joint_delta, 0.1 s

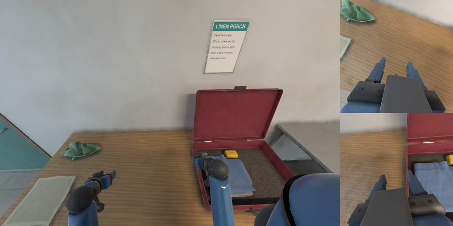R joints 11 -14 144 7 -88 -8, 441 -258 246, 67 0 -74, 0 -100 0, 60. L joints 9 -14 143 6 -87 -7, 448 250 246, 67 1 -74, 0 -100 -1, 60. Torso joints 695. Base. Head -12 38. Camera 114 -21 875, 77 -16 -62, -21 -98 0

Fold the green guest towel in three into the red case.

R496500500497500502500 L503500499503500498500 B511548500 E500500
